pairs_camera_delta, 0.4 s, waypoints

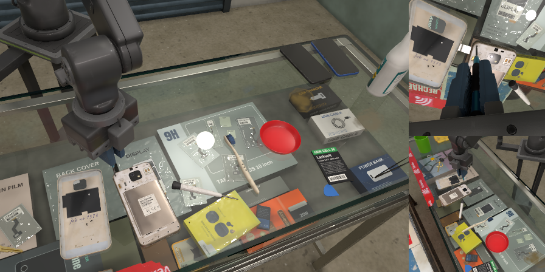R -157 25 532, -10 61 78, 58 -60 55, 10. Camera 537, 10 -61 -79

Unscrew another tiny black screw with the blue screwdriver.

position x=-1 y=+3 z=+3 rotation rx=+5.7 ry=-34.3 rz=-44.3 grip=-9
